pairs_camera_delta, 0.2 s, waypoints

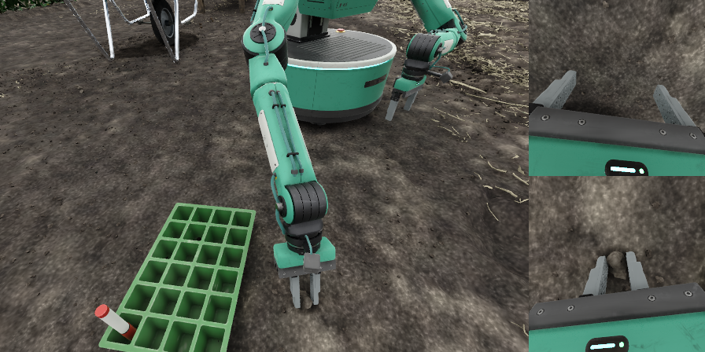R 84 250 489, 7 97 24, -98 11 -14, 27. L 484 -232 860, 2 74 67, -79 42 -44, 110. Camera 533, -2 -74 -67

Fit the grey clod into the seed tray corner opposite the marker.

R: position x=-2 y=-15 z=-10 rotation rx=+0.4 ry=-0.2 rz=+0.3 grip=-1 | L: position x=+0 y=+0 z=+0 rotation rx=-0.1 ry=+0.0 rz=+0.0
